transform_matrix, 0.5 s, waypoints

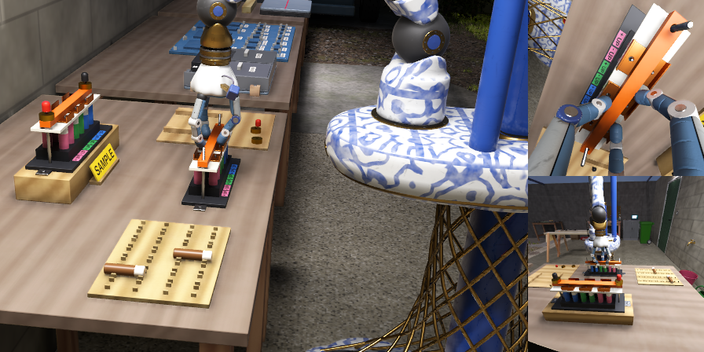R 455 116 97, 1 0 -100, 100 2 1, 40, tips 0 -15 149, 29 18 148, -30 17 147. Base. Camera 265 1389 557, 6 -92 -39, -99 -9 5
matrix: -0.016 1.000 0.005 0.455 1.000 0.016 -0.001 0.116 -0.001 0.005 -1.000 0.097; gripper: 0.040; thumb: 0.000 -0.015 0.149; index: 0.029 0.018 0.148; middle: -0.030 0.017 0.147
base: 0.000 0.000 0.000

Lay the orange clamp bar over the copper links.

matrix: -0.016 1.000 0.006 0.455 1.000 0.016 -0.001 0.115 -0.001 0.006 -1.000 0.107; gripper: 0.052; thumb: 0.000 -0.037 0.147; index: 0.031 0.018 0.147; middle: -0.031 0.017 0.147
